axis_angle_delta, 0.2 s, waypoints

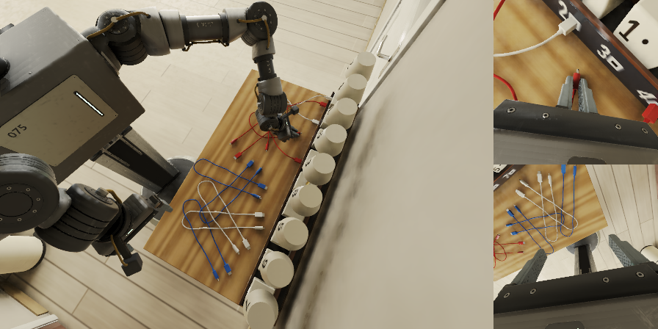R 456 -31 1210, 0 0 -100, 0 -100 0, 110. L 491 565 866, 40 50 -77, 78 -62 0, 11. Camera 668 110 1728, -26 23 -94, 74 67 -4

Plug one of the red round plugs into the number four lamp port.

right position: 0.0 0.0 0.0
left position: 0.0 0.1 1.8; rotation: -0.03 0.02 -1.00 0.5; gripper: 0.0
